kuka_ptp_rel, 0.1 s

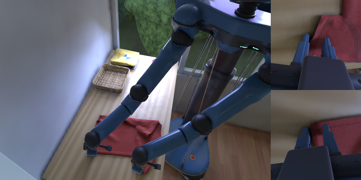R joints 7 51 29 -13 -80 44, 686 -346 18, -1 -23 -97, -76 -63 16, 29. L joints -28 47 38 4 -90 -52, 590 -76 18, -10 -2 -99, -98 -18 11, 29. Torso joints 638. Base. Camera 887 84 1036, -53 -39 -75, -61 79 3

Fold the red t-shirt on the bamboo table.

R: PTP_REL {A1 0.02, A2 0.51, A3 -1.31, A4 -0.03, A5 0.76, A6 0.17}
L: PTP_REL {A1 0.01, A2 0.27, A3 -0.71, A4 0.00, A5 0.41, A6 -0.03}
